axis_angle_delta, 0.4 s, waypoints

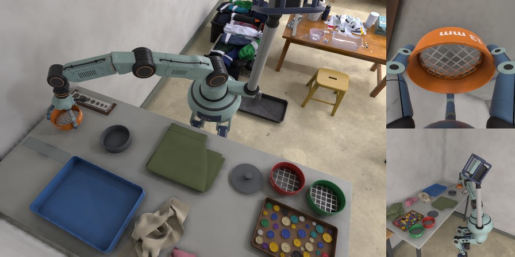R 354 -655 59, 14 -23 -96, 99 2 14, 135, tips 0 -75 148, 66 38 147, -65 37 147. Base. Camera 901 114 968, -56 -14 -82, -23 97 0

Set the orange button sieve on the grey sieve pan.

position: 0.8 4.3 5.0; rotation: -0.71 -0.41 0.57 6.4; gripper: 11.9; thumb: 0.0 1.3 0.2; index: -2.0 -1.1 0.4; middle: 1.8 -1.0 0.4
